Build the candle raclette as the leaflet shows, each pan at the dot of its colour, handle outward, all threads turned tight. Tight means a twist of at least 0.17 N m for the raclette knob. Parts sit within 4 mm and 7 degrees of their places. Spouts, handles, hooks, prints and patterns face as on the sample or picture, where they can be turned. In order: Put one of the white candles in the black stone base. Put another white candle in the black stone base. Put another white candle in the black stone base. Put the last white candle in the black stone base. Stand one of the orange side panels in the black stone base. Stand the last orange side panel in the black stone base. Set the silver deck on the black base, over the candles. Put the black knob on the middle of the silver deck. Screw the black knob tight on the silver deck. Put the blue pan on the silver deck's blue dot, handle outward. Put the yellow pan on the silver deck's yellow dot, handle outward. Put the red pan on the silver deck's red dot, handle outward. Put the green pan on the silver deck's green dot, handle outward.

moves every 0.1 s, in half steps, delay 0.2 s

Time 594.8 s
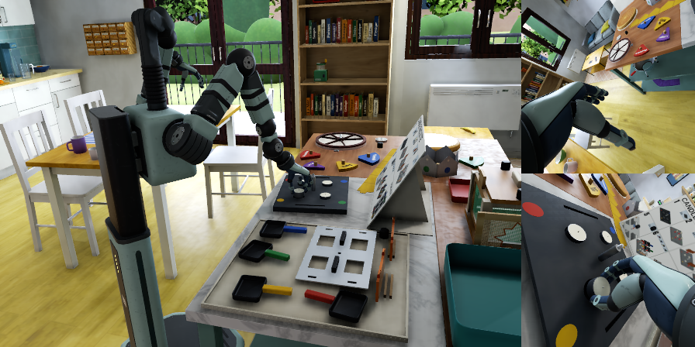C521 R525657608499600499595501531032t513514605i520559605m506559605r492536547e482542593 L420580728500600500414500448081t513510603i518411604m503411605r489410602e411523658

R498508498
hold
hold
hold
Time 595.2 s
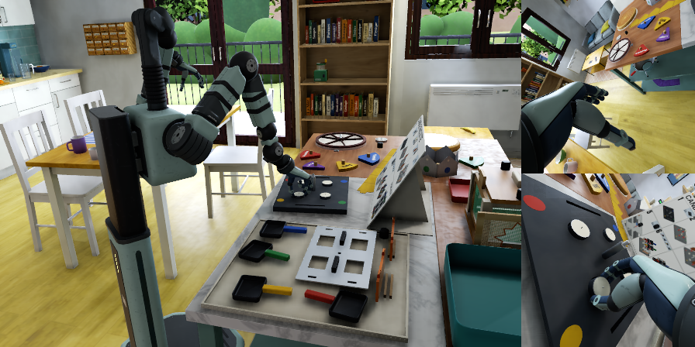C521 R525659608499600499595501531032t513514605i520559605m506559605r492536547e484544595 L420580728500600500414500448081t513510603i518411604m503411605r489410602e411523658

hold
Rt501509499i500496500m499496499
Rt500501500i500500501m500499500
Rt500499500i500501500m500501500
hold
Rt500499500i500501499m500501500
Ri500501500m500501500
Rt500496500i500505500m500506500
Rt500493500i500510500m500512500r500499504
Rt500494500
Rt500498500i500506500r500499504
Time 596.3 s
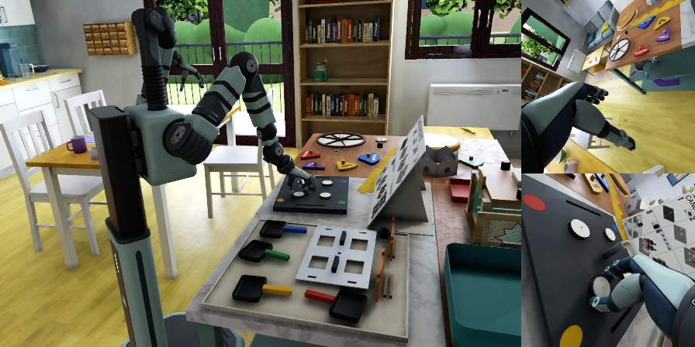C521 R525660608499600499595501531038t513511605i520562605m505562605r492536547e484544595 L420580728500600500414500448081t513510603i518411604m503411605r489410602e411523658

Rt500501500r500499504
Rm499500500r500499504
R498492498m500499500
R498480498r500500502
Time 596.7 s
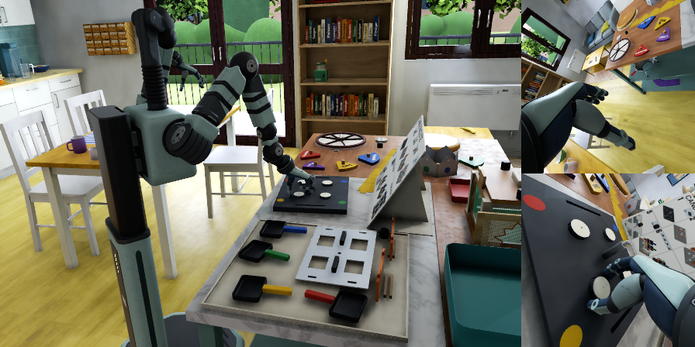C521 R525660608499600499595501531052t513506605i520571605m505572605r492535552e484544595 L420580728500600500414500448081t513510603i518411604m503411605r489410602e411523658

R505466487
R515454471500504500500
R530450449500508500500
R545454428500512500500
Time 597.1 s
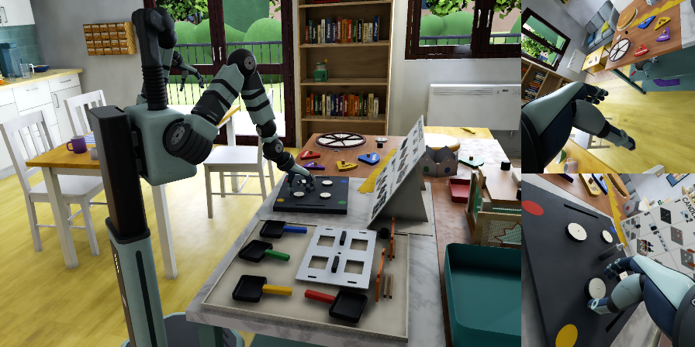C521 R526656607500600499595501531051t513507605i520571606m505571605r492534555e482541592 L420580728500600500414500448081t513510603i518411604m503411605r489410602e411523658

R552462413500514500500
R555466410500514500500
R555468410500516500500
R555470410500516500500
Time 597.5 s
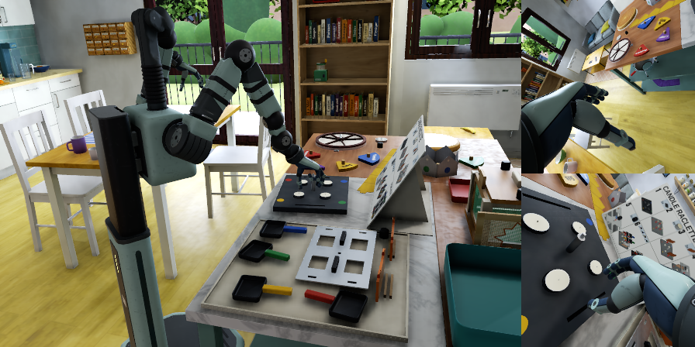C521 R533647595500600499597501525051t513507605i520571606m505571605r492534555e483534578 L420580728500600500414500448081t513510603i518411604m503411605r489410602e411523658

R555472412500514500500
R555472412500514500500
R555474410500516498500
R555476410500516498500
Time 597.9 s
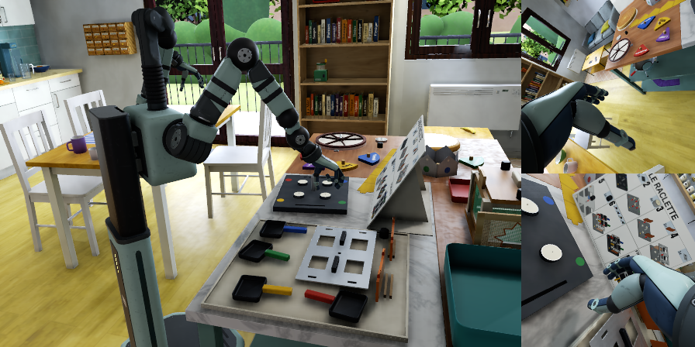C521 R548639574499600499599501512051t513507605i520571606m505571605r492534555e486532563 L420580728500600500414500448081t513510603i518411604m503411605r489410602e411523658

R555478410500516500500
R555478410500516500500
R555488410500516500500
R555502412500516500500
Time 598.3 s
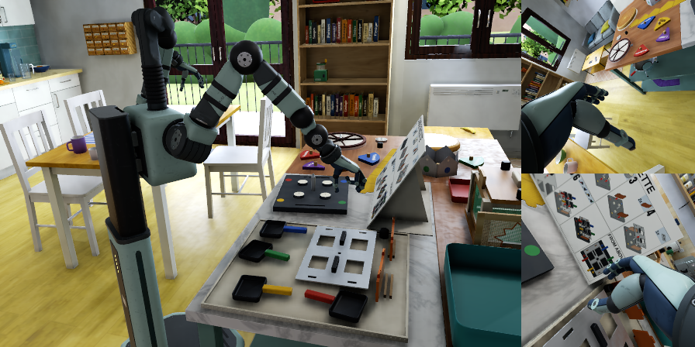C521 R559635557499600500600501502051t513507605i520571606m505571605r492534555e488533553 L420580728500600500414500448081t513510603i518411604m503411605r489410602e411523658

R555516412500516500500
R555526412498514498500
R549532419498514498500
R540534429500512500500
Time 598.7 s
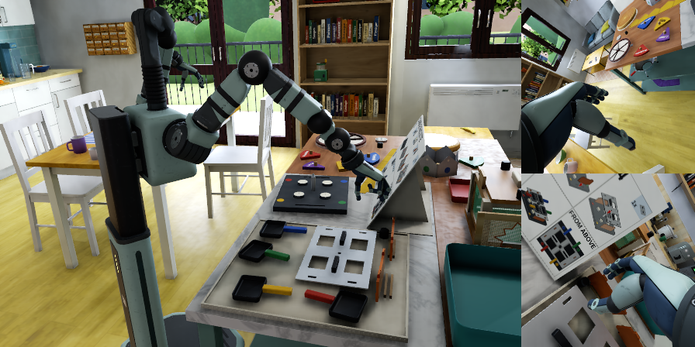C521 R573634535499600500599501488051t513507605i520571606m505571605r492534555e495540544 L420580728500600500414500448081t513510603i518411604m503411605r489410602e411523658

R533528446500510500500
R520520466500506498500
R508510483498504498500
R501502494
